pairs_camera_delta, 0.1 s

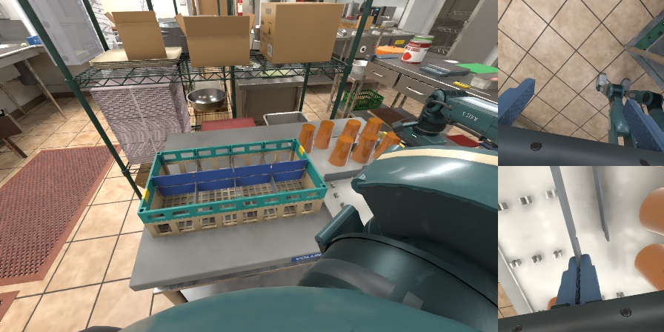R 512 -14 636, 0 74 68, -19 -66 72, 2. L -554 257 103, 0 74 67, 77 -43 48, 110. Base. Head -40 42. Camera 517, 0 -74 -67

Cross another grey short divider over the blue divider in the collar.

R: position x=-31 y=-27 z=-31 rotation rx=+0.0 ry=+2.6 rz=+2.3 grip=-2 | L: position x=+0 y=+0 z=+0 | base forward=+0 left=+0 turn_left=+0.0
